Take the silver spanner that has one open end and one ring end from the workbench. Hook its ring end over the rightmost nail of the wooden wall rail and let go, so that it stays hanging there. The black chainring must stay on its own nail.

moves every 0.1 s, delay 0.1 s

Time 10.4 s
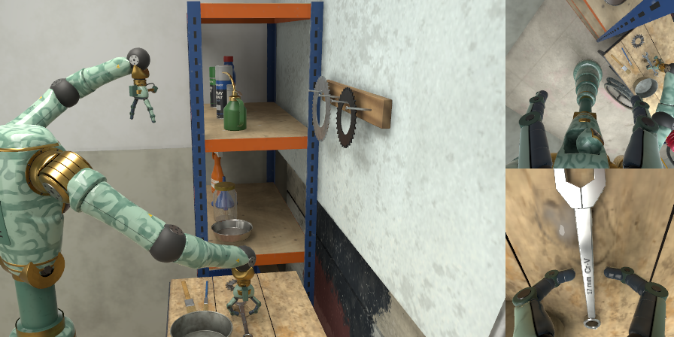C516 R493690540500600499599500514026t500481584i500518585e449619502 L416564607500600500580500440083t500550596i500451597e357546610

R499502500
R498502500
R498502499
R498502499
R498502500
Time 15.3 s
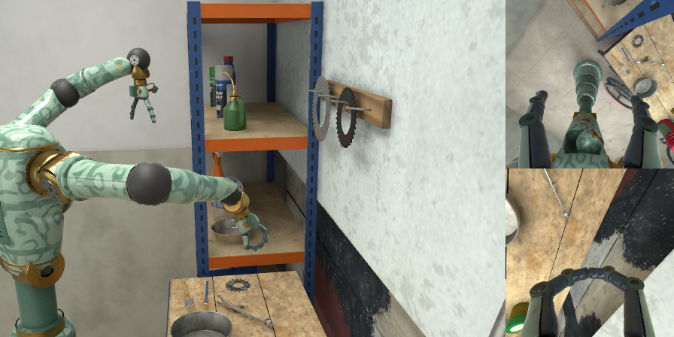C516 R504632524545589506572460557000t500494585i500502585e449575473 L416564607500600500580500440083t500550596i500451597e357546610

R487514517498497505500t500489500i500514500
R484520522497496507500t500488501i500515500
R483526524497495509500t500492500
R482530525497494510500
R482534525496493511500
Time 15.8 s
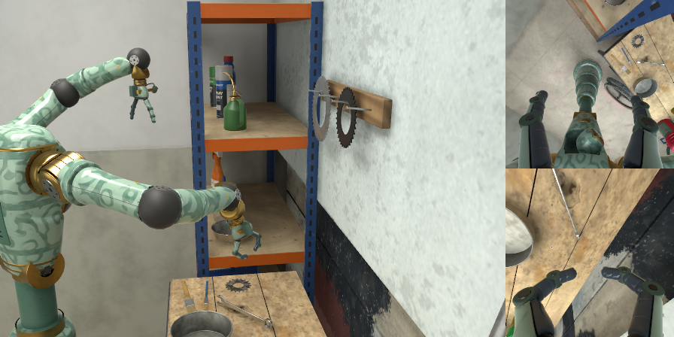C516 R497645536531595504572474565025t500481585i500517585e452592480 L416564607500600500580500440083t500550596i500451597e357546610

R483537523496493511500t500500499
R486540519497492512500
R489542515497492512500
R492539510498493511500
R495534506499494509500
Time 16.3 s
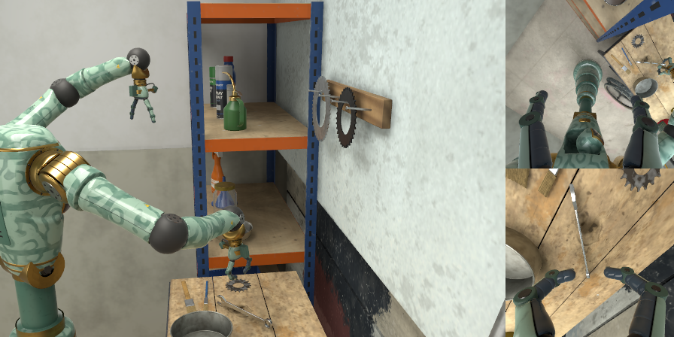C516 R490665545511599501566492575026t500481584i500518585e453608491 L416564607500600500580500440083t500550596i500451597e357546610

R496527503499496507500
R498519501499497505500
R498511500499498503500
R498504499500499501500
hold
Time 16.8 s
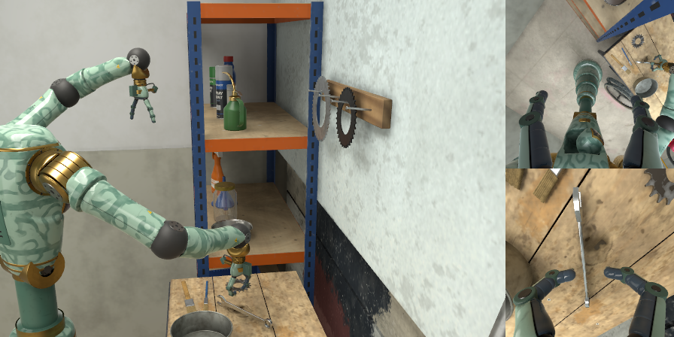C516 R489677546500600500561500579026t500481584i500518585e451615499 L416564607500600500580500440083t500550596i500451597e357546610

hold
R501502498500501500500
R503507496500502500500
R503511495500502499500
R503514494500502499500
